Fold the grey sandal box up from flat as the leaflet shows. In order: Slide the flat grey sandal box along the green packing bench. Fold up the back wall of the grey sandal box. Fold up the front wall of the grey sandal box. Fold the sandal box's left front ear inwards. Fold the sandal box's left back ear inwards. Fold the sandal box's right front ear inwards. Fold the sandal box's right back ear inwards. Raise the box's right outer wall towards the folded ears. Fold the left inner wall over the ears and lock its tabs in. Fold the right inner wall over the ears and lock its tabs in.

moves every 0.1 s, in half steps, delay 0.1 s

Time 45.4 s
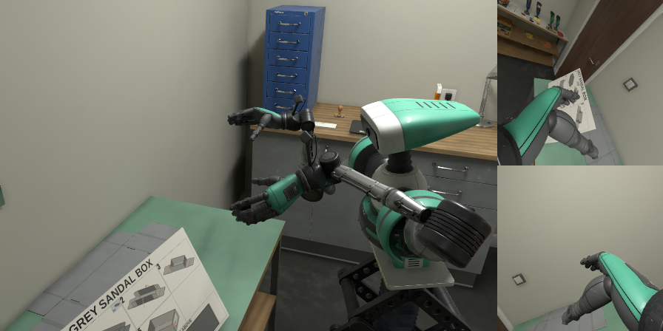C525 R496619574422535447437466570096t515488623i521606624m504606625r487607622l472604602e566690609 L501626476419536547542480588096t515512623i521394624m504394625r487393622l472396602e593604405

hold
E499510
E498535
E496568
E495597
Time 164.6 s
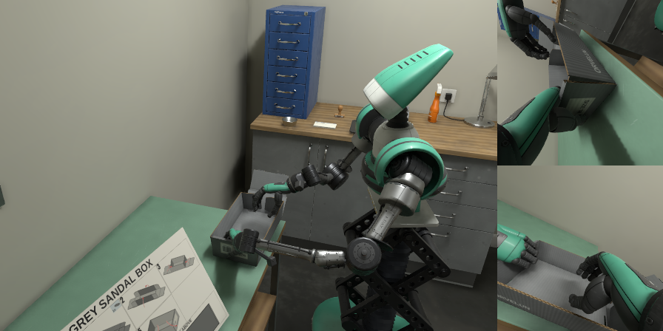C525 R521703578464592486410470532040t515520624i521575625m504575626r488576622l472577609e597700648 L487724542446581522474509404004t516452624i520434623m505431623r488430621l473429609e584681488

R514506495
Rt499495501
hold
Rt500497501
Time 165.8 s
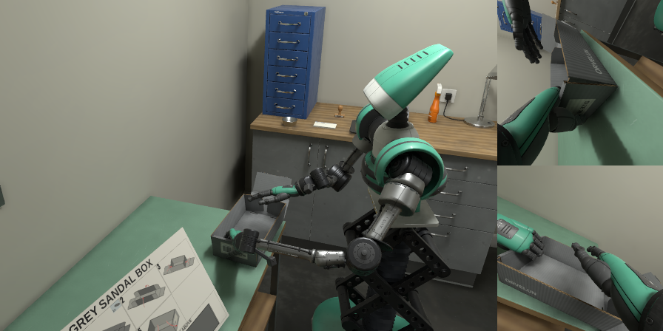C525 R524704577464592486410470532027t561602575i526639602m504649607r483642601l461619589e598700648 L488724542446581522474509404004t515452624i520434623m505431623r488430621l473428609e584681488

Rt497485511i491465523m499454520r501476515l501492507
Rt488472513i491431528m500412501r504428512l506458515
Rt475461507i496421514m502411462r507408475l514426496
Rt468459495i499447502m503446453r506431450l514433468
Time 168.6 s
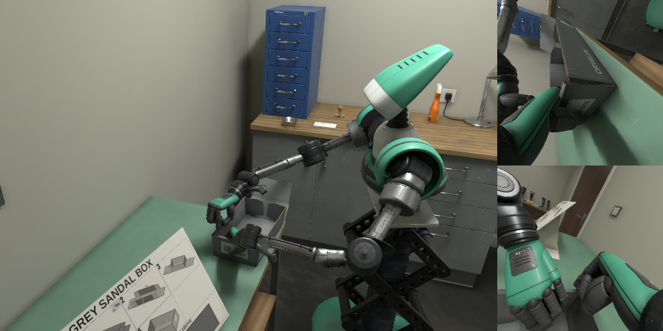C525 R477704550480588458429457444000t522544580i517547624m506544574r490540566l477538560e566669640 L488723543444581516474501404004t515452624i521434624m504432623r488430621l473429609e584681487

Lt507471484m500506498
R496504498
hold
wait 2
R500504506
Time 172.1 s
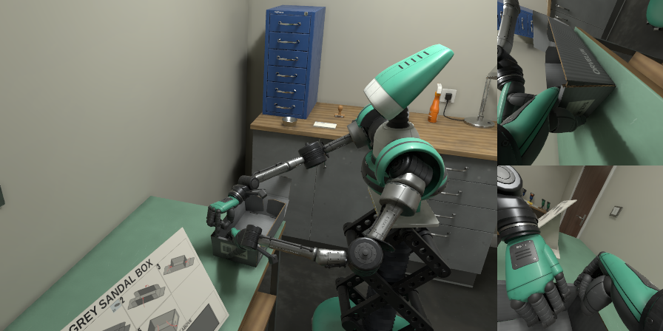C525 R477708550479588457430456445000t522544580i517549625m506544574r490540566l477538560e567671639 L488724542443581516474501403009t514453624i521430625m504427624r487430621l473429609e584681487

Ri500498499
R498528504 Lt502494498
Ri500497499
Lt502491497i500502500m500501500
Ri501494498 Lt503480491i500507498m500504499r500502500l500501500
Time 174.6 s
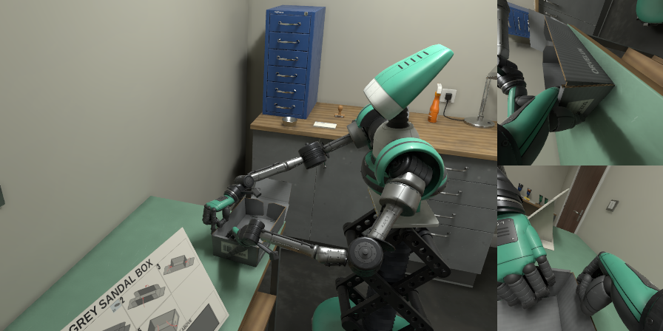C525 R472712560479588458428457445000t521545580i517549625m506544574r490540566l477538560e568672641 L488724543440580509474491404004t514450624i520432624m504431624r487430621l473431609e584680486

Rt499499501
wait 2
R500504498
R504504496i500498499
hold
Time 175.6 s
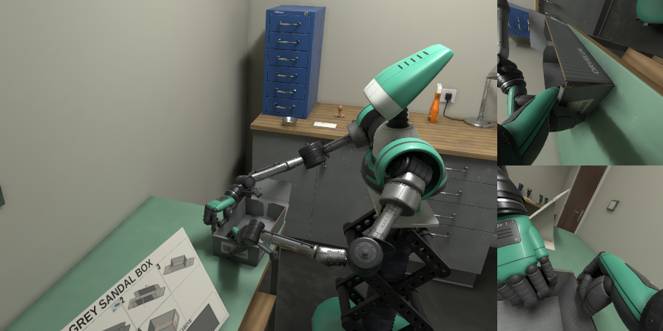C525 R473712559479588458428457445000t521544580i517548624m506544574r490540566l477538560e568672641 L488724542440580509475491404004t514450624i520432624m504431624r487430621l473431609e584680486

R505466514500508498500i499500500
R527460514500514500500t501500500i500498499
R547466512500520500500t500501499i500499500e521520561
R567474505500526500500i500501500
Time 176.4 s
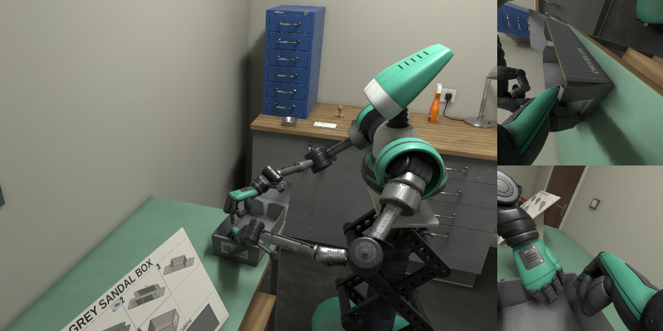C525 R495701560465588467416455470000t521544580i518547624m506544574r490540566l477538560e582688652 L488724542440580509475491404004t514450624i520432624m504431624r487430621l473431609e584680486

R596506468500536504500e555552454
R588512465500532504500e546538452
R577520462500526502500i499502501
R561528465500518500500
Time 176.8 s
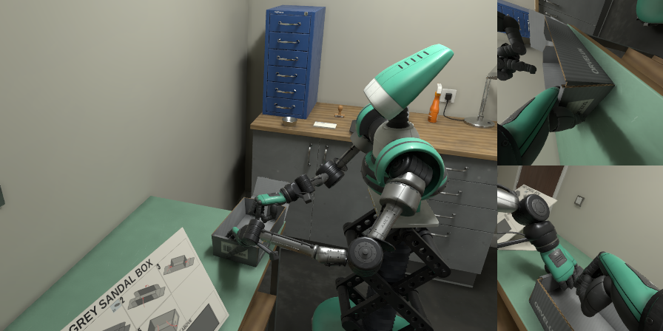C525 R514702554454586475413451491000t521544580i518545624m506544574r490540566l477538560e593697642 L488724542440580509474491404004t514450624i520432624m504430624r487430621l473431609e584680486

R546536472502512500500
R529542482502508500500
R513544491
R504534496
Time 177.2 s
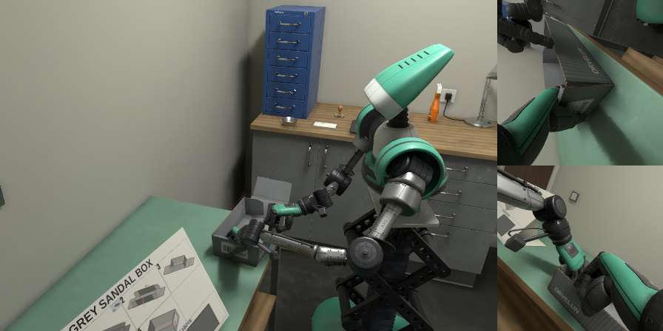C525 R523709549452585480413451498000t521544580i517547624m506544574r490540566l477538560e598701638 L488724542440580509475491404004t514450624i520432624m504431624r487430621l473431609e584680486

hold
hold
hold
R496502500
hold
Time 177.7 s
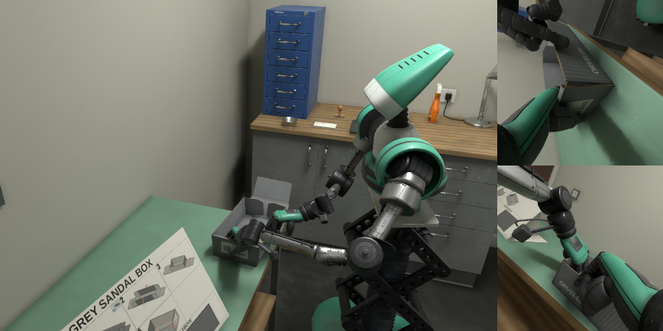C525 R524712549452585480413451498000t521544580i517547624m506544574r490540566l477538560e599701638 L488724542440580509475491404004t514450624i520432624m504431624r487430621l473431609e584680486

R492502503 Lt505472486i500512497m500505499r500503500
R485500507 L500522500500500498500t504476489i500509498m500504500
R481500508 L500522500502500498500t504480491i500508499m500503500r500502500
R481502508 L500522500504500498500t504482492i500506499m500502500
R484502505500502500500e490496505 L498522500504500498500t504483493i500505499
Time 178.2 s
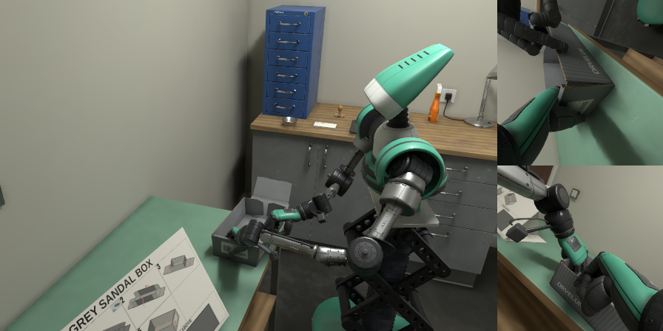C525 R521712549452585480413451498000t521544580i518546624m506544574r490540566l477538560e598700638 L488724543441580510474493404005t513451624i520432625m504430624r487430622l473431609e584680486

R485504507 L498522498504500498500t504484494i500504499
R485504507 Lt503485494m500501499
R487504507i499505502 Li500503499
R488502505i499506502 Lt503486495m500501500
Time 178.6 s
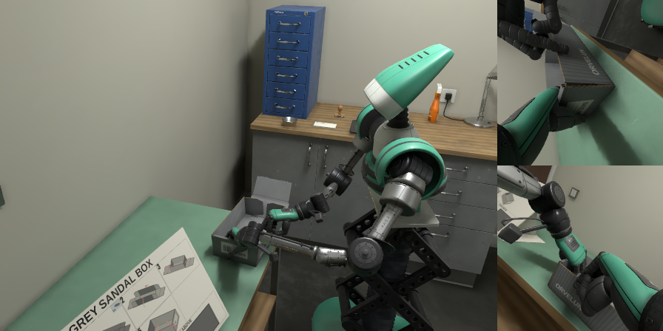C525 R519712550452585480413451499000t521544580i518543623m506544574r490540566l477538560e597700639 L488724543442580511475495403005t513452624i520432624m504430624r487430622l473431609e584681487

Ri499507503 Ll499500500
Ri499507502 L500522498i500503500m500501500
Ri499507502
R494504502 Ll501501500
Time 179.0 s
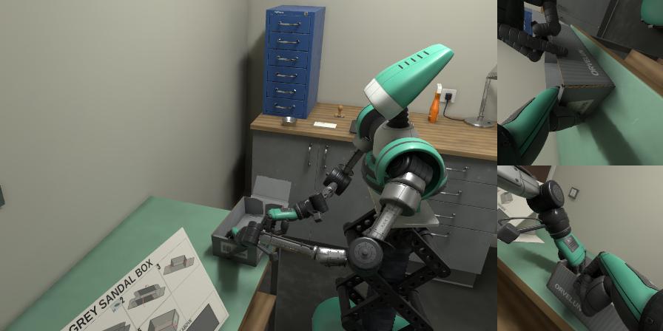C525 R519712551452585480413451499000t521544580i518544623m506544574r490540566l477538560e596700639 L488724543442580511475495403006t513452624i520432625m504430624r487430622l472430609e584681487

hold
Ri498508503 Lt504487495
L500524498
L498526498
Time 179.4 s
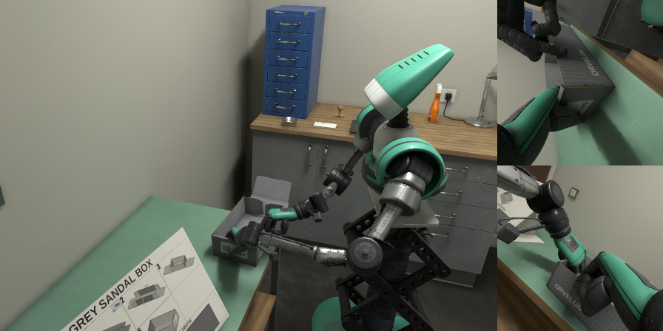C525 R519712551452585480413451499000t521544580i518545623m506544574r490540566l477538560e596700639 L488724543442580511475495403006t513452624i520432625m504430624r487430622l473431609e584681487

L498530498
Ri499507502 L500532500t503487495
Ri499508502 L498534500
Ri499507502 L498536500
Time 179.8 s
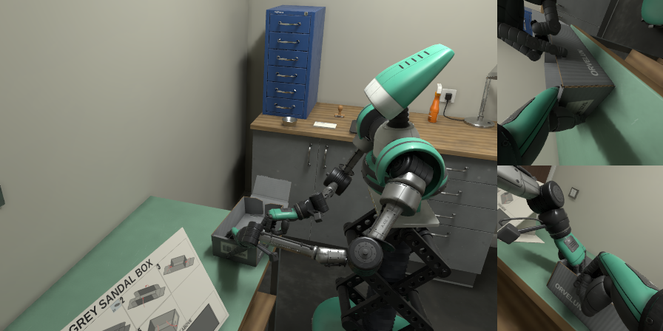C525 R519712551452585480413450499000t521544580i518546624m506544574r490540566l477538560e596700639 L488724543442580511475496403006t513452624i520432625m504430624r487430622l473431609e584681487

Ri498509503
Ri498509503 L498536498
Ri498507502
Ri499506502
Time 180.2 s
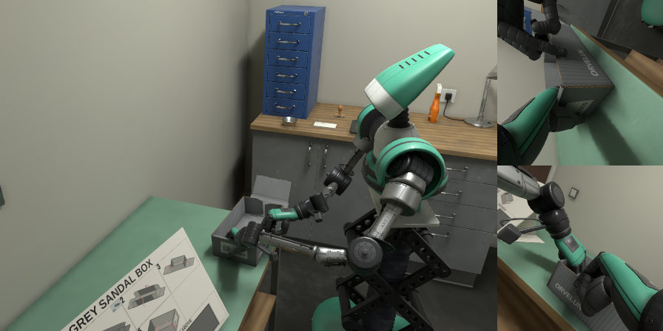C525 R519712550452585480413450499000t521544580i517547624m506544574r490540566l477538560e597700639 L488724543442581511475496403006t513452624i520432625m504430624r487430622l473431609e584681487

hold
Ri499505501
Ri499503501
hold
hold
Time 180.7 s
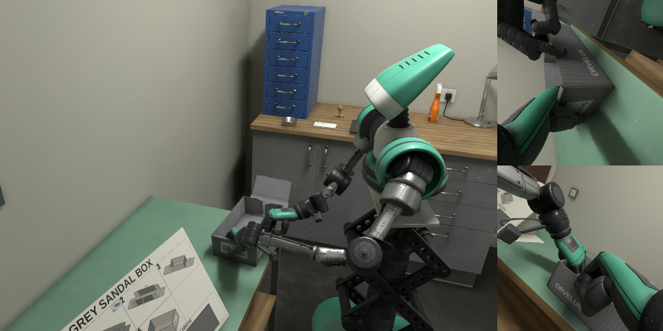C525 R519712551452585480413450499000t521544580i518546624m506544574r490540566l477538560e596700639 L488724543442581511475496403006t512452624i520432625m504430624r487430622l473431609e584681487

Ri500502500 Lt504489496i500502499
R494504502i500501500 Lt503491497i500501500m500500501
R496504500 L498536500
R498504498i499503501 Lt503492497i501500500m500499500
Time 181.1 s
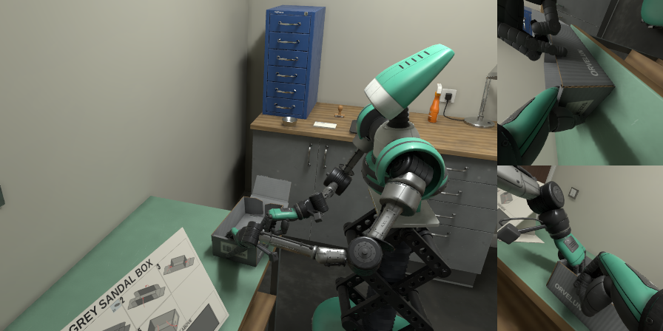C525 R519712551452585480413450499000t521544580i518545623m506544574r490540566l477538560e597700639 L488725543442581511475496403006t512452624i520432625m504430625r487430622l473431609e584681487

R498502498i499501501 L498536498t503492498
R498502498 L498536498t503493498
Ri500498499
Ri500499500
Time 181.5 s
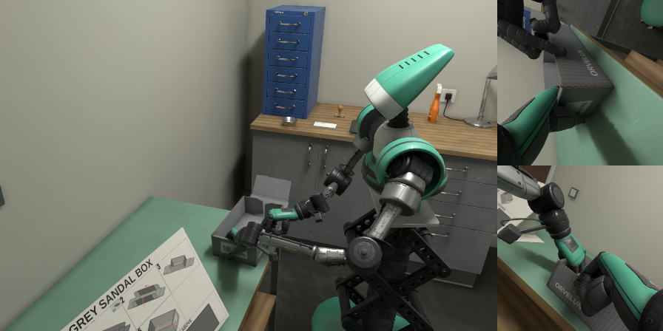C525 R520712551452585480413450499000t521544580i517547624m506544574r490540566l477538560e597700639 L488725543443581511475496403008t513453624i521432625m504429625r487431622l473431609e584681487

Ri500502501 Li500499500
hold
Lt503493498
hold
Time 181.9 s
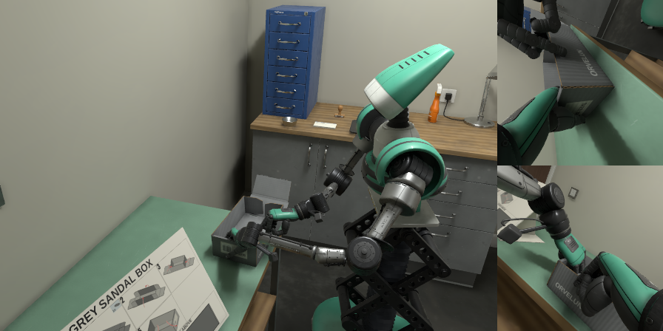C525 R520712551452585480413450499000t521544580i517548625m506544574r490540566l477538560e597700639 L488725543443581511475496403008t512453624i521431625m504429625r487431622l473431609e584681487

hold
hold
hold
R494504500
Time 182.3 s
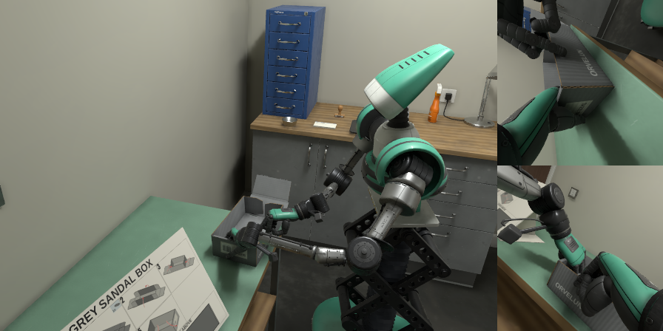C525 R520712551452585480413450499000t521544580i518548625m506544574r490540566l477538560e597700639 L488725543443581511475496403008t512453624i521431625m504429625r487431622l473431609e584681487

R492504501
hold
hold
hold
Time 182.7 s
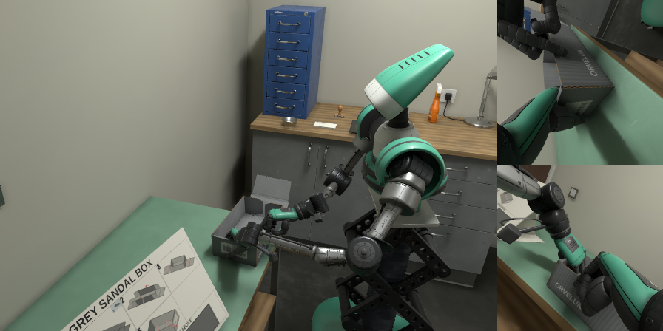C525 R519712551452585480413450499000t521544580i518547624m506544574r490540566l477538560e597700639 L488725543443581511475496403008t512453624i521431625m504429625r487431622l473431609e584681487

L498526498t504488496i499503500m500501500
R496502498i499502501 L500520498t505480492i499507499m500503499r501502499
L498512498t505476490i499509498m500504499r501503499l500501500
R496500500 L500506500m500504499
R496500502500498500500 L500504500i500509498
R496500504500496500500i499502501 L500506500502498502500e506498494
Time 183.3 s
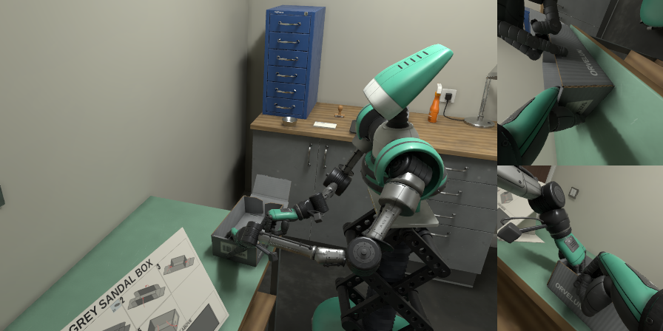C525 R519712550452585480413451499000t521544580i518546624m506544574r490540566l477538560e597700639 L487725543443581511475495403005t513451624i521432625m504431624r488430621l473431609e584681487

R495500508500492500500 L500506500502494502500
R495500510500490500500i499504501 L502506498500490502500
R495500510500490500500i499505501 L502506498500488502500
R495500510500488500500 L502506498500488502500
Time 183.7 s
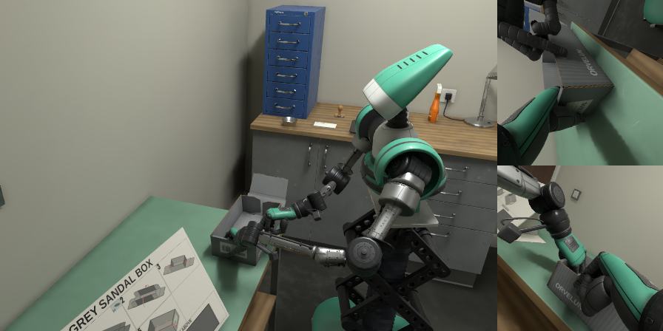C525 R518712552453585477413451494000t521544580i518546624m506544574r490540566l477538560e596700643 L487725543442581508480495402005t513451624i521432625m504431624r488430621l473431609e585680486

R493500511500488500500 L502506498502488502500
R495500510500488500500 L502506498502490502500
R495498508500492500500 L502506498500492502500
R497496508500494500500i498506502 L502506498500494502500
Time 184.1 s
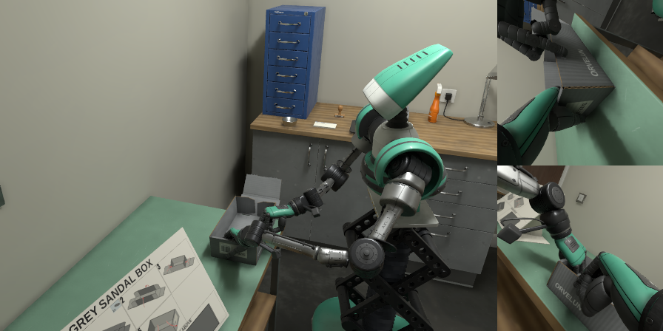C525 R517712554455586474414451486000t521544580i518546624m506544574r490540566l477538560e595699648 L487725542441581504488496401005t513452624i521433625m504431624r488430621l473431609e586680485

R503480510500496500500 L502508498
R507462517500496498500i498507502 L502510498t504478490
R503452536502500498500e486486531 L502512500
R496454552506502498500 L502514500
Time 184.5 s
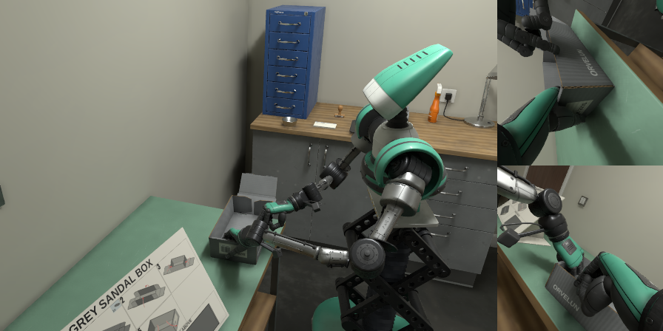C525 R518707557457586472414451484000t521544580i517550625m506544574r490540566l477538560e594697652 L487725542441581503490496401005t513451624i521433625m504431624r488430621l473431609e586680485

R489458567508504495500i500499500 L502516498
R484460573508504495500i500497499
R482460578508504495500
R484464572508504495500
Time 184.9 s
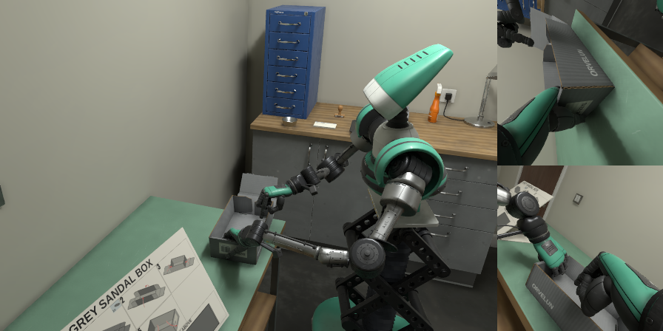C525 R515698572458588478412454484000t521544580i517549625m506544574r490540566l477538560e592693662 L487725542441581503490496401005t513452624i521433625m504431624r488430621l473431609e586680485

R489476545506504498500i500499500
hold
hold
R498502498
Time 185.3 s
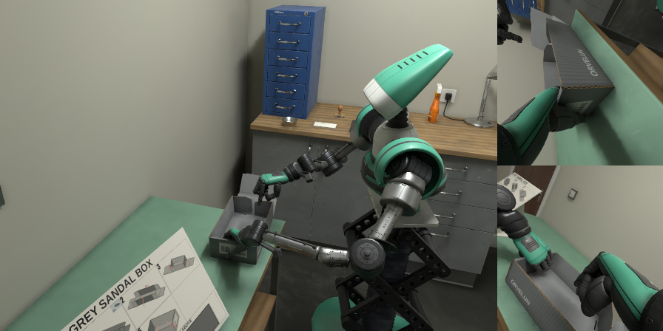C525 R514693580459589481411456485000t521544580i517547624m506544574r490540566l477538560e592692665 L487725542441581503490496401005t513452624i521433625m504431624r488430621l473431609e586680485

hold
hold
R500500500
R502500500
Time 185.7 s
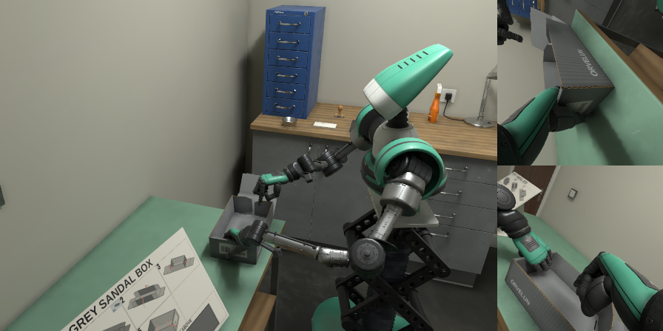C525 R514694580459589482411456485000t521544580i517547624m506544574r490540566l477538560e592692665 L487725542441581503490496401005t513452624i521433625m504431624r488430621l473431609e586680485

hold
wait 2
Rt500500502i499504501m500500501
Rt499498518i498518504m499501512r500499505l500500501
Rt497481538i500538504m498512532r500501524l501498514
